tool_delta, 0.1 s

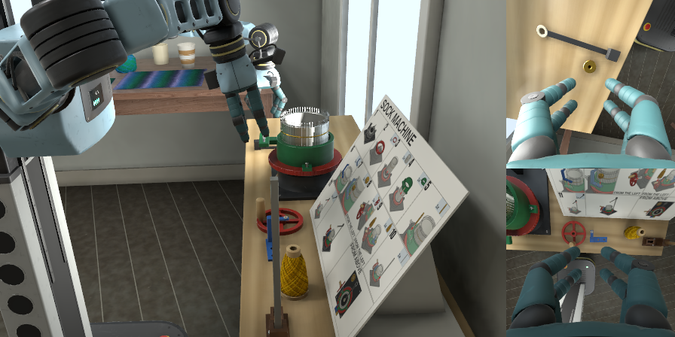R -12 314 852, 25 97 1, 5 0 -100, 28, tips 19 -22 131, 19 22 131, -19 22 131, -19 -22 131. L 18 471 1401, 0 100 0, -96 0 -28, 40, tips 19 28 131, 19 -28 131, -19 -28 131, -19 28 131. Base. Camera 1321, -2 42 91, 100 4 0

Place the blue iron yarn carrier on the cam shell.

R498499509500500500501t500500500i500501500m500500500r500500500 L500500506t500500500i500500500m500500500r500500500 B500500500
